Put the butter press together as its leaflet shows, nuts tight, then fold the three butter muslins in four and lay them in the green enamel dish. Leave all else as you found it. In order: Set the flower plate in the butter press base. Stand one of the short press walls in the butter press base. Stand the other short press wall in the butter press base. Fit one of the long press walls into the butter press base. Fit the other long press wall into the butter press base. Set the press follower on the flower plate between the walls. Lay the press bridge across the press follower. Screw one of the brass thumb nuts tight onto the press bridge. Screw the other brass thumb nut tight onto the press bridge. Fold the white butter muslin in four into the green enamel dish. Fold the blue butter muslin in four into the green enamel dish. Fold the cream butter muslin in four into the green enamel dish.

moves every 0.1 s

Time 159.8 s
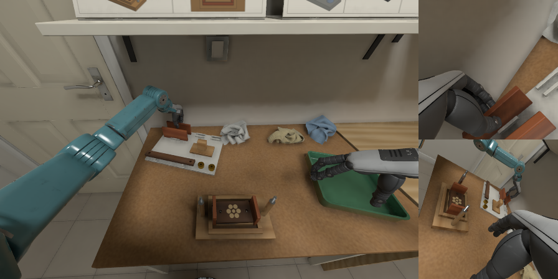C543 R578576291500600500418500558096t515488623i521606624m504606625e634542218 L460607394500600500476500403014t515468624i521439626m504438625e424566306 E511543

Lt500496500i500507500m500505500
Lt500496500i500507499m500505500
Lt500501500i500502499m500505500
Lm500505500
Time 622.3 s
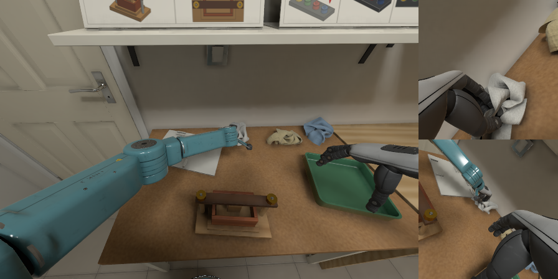C543 R577571292500600500469500595096t515488623i521605624m504607625e633546220 L531620383509594533475534409012t515468624i521442626m504442625e461567304 E511543

Lt500495500i500506500m500505500
Lt500495500i500506500m500505500
Lt500495500i500507500m500506500
Lt500495500i500507499m500506500
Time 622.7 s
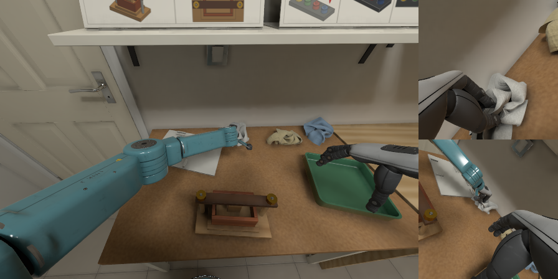C543 R577571292500600500469500595096t515488623i521605624m504607625e633546220 L531620383509594533475534409002t515464625i521447626m504447626e461567304 E511543

Lt500494500i500507498m500506500
Lt500496499i500504499m500502499
Lt501485495i499511496m501506497
Lt503473490i497518492m501510495
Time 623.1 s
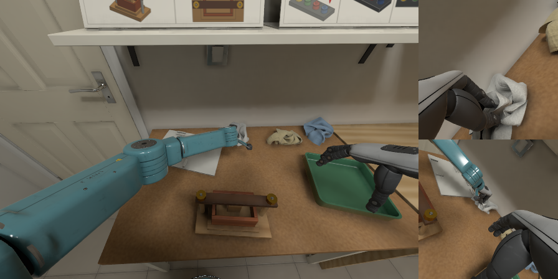C543 R577571292500600500469500595096t515488623i521605624m504607625e633546220 L531620383509594533475534409000t515464625i522449626m504449626e461567304 E511543

Lt504465484i496524488m501513493
Lt504466484
Li495522489
hold
hold
Li496523488
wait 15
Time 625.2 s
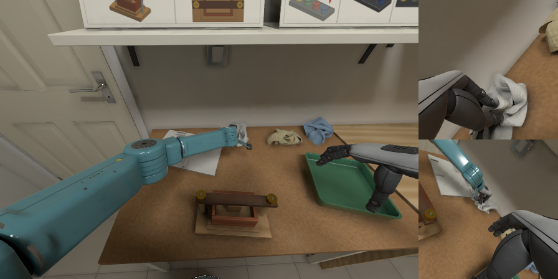C543 R577571292500600500469500595096t515488623i521605624m504607625e633546220 L531620383509594533475534409000t515463625i522449626m505450627e461567304 E511543

L500497499
L500492497
L500487496e492492505
L500483495
